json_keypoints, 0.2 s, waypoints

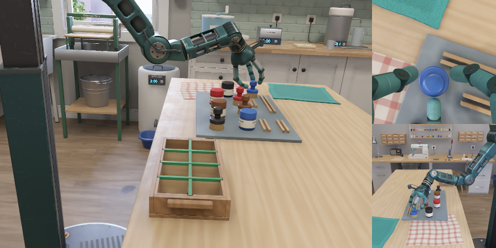R 682 45 956, 48 0 -88, -44 -87 -24, 44, tips 0 -30 153, 26 15 153, -26 15 153. Base. Camera 35 -1094 1251, 30 89 -35, 95 -30 4
{"arm": {"points": [624.0, 45.0, 1061.5, 696.1, 72.6, 964.2, 668.0, 17.1, 948.8], "thumb": [0.0, -30.3, 152.6], "index": [26.4, 15.3, 152.9], "middle": [-26.1, 15.1, 152.5]}, "base": [0.0, 0.0, 0.000]}

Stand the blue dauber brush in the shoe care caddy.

{"arm": {"points": [625.7, 45.0, 1055.6, 698.0, 72.7, 958.4, 669.9, 17.1, 942.9], "thumb": [0.0, -30.1, 152.7], "index": [26.4, 15.5, 152.8], "middle": [-26.4, 14.9, 152.5]}}
